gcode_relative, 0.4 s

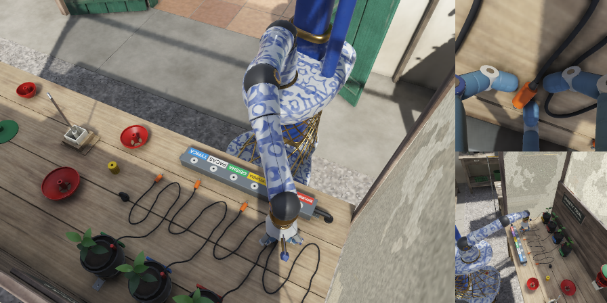R 550 348 800, -7 0 -100, 16 -99 -1, 30, tips 0 -24 132, 20 11 132, -20 12 132. Base. Camera 903 477 1805, -41 -37 -83, -62 78 -4

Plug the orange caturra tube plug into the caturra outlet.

G91 G1 X0.0 Y0.0 Z0.0 A0.0 B0.0 C0.0 S28.2
M100 (thumb) 0.0 3.3 -0.8
M100 (index) -1.6 -0.5 0.0
M100 (middle) 1.7 -0.8 -0.6
